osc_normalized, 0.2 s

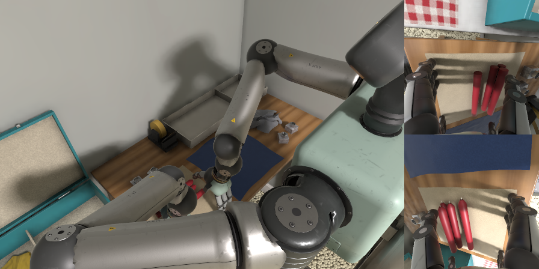R 413 75 41, 34 -1 -94, -94 1 -34, 126, tips 0 -76 145, 23 74 147, 0 74 147, -23 74 146. L 415 249 41, 34 0 -94, 94 -1 34, 126, tips 0 76 145, 23 -73 147, 0 -73 146, -23 -73 147. Base. Camera -6 495 886, 53 -50 -69, -70 -71 -3

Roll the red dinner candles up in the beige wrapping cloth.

[-0.004, 0.001, 0.000, 0.000, 0.000, 0.000, -1.00, 0.000, 0.000, 0.000, 0.000, 0.000, 0.000, 0.000, 0.000, 0.000, 0.000, 0.000, 0.000, -0.008, 0.001, 0.000, 0.000, 0.000, 0.000, -1.00, 0.000, 0.000, 0.000, 0.000, 0.000, 0.000, 0.000, 0.000, 0.000, 0.000, 0.000, 0.000, 0.000, 0.000, 0.000]
